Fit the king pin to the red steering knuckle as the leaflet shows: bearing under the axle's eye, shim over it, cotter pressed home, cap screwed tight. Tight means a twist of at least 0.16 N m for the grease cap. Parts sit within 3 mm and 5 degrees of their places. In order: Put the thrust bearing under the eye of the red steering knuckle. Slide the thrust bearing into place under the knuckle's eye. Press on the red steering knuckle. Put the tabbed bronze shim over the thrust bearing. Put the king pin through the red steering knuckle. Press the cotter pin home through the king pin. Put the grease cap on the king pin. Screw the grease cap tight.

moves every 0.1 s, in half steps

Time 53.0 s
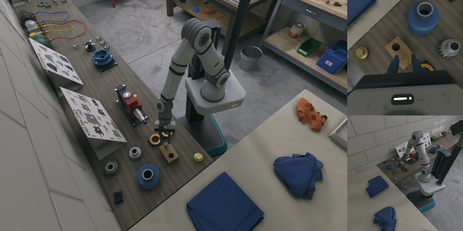C557 R481745359497583445400500505033e519614419

R500524484
R498514490
R500504497
hold
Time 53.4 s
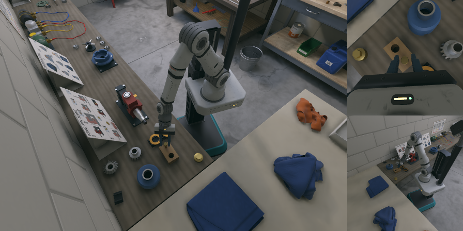C557 R481747357497583445400500505033e517616416

R500500500500500500476
hold
hold
hold
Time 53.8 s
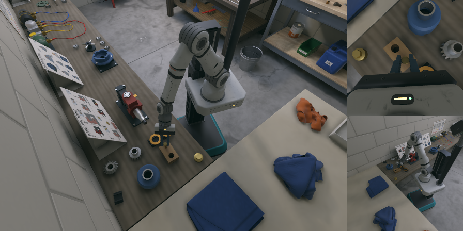C557 R481748357497583445400500505021e517616416

hold
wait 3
R500470500
R500442500
R502418501
